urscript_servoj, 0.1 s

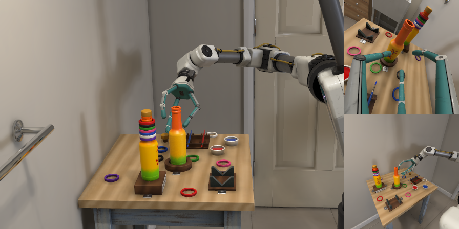R joints 102 66 -74 118 128 -50 46, 614 -69 126, 10 86 -50, 99 -10 2, 70, tips 0 -41 200, 37 21 200, -36 21 199. Torso joints 137. Camera 337 1419 636, 17 -94 -30, -98 -17 -5
servoj([1.7726, 1.1575, -1.2931, 2.0652, 2.2420, -0.8799, 0.8096])
rq_move(152)
set_thumb([0.000, -0.041, 0.200])
set_index([0.037, 0.021, 0.200])
set_middle([-0.036, 0.021, 0.199])
set_torso([0.137])

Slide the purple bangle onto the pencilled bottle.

servoj([1.8755, 1.0111, -1.3569, 1.9030, 2.0681, -1.1048, 0.9221])
rq_move(171)
set_thumb([0.000, -0.034, 0.199])
set_index([0.028, 0.016, 0.199])
set_middle([-0.027, 0.015, 0.198])
